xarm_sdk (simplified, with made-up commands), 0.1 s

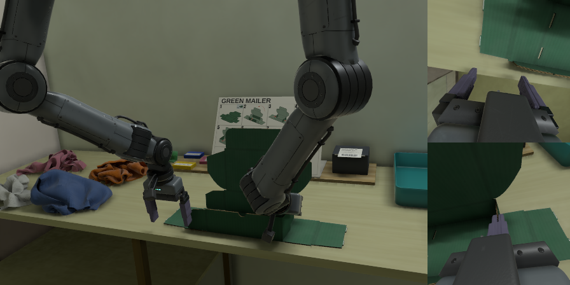R 335 -141 55, 85 -1 -53, -1 -100 0, 2. L 216 161 49, 17 0 -99, -1 -100 0, 94. Base. Camera -650 -366 525, 88 39 -26, 38 -92 -8
right.set_servo_cartesian([335.1, -141.5, 55.3, -179.6, -57.8, -0.9])
right.set_gripper_position(15)
left.set_servo_cartesian([215.6, 161.3, 49.1, 180.0, -9.9, -0.6])
left.set_gripper_position(850)
base.move(0.0, 0.0, 0.0)

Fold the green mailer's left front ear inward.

right.set_servo_cartesian([330.7, -141.9, 45.0, -179.9, -55.0, -0.6])
right.set_gripper_position(1)
left.set_servo_cartesian([213.7, 162.2, 48.5, 180.0, -9.8, -0.6])
base.move(-0.1, 0.1, 0.0)
